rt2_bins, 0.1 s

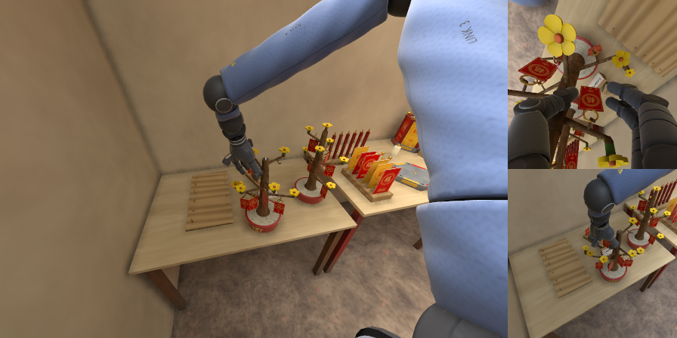R 692 -122 280, 18 -24 -95, 87 49 4, 48, tips 0 -36 176, 15 34 178, -15 35 178. Base. Head -12 37. Camera 141 -22 726, 78 -17 -60, -21 -98 0

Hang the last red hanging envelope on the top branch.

0 127 130 130 128 128 128 168 128 126 128 128 130 128 128 130 128 128 128 128 128 128
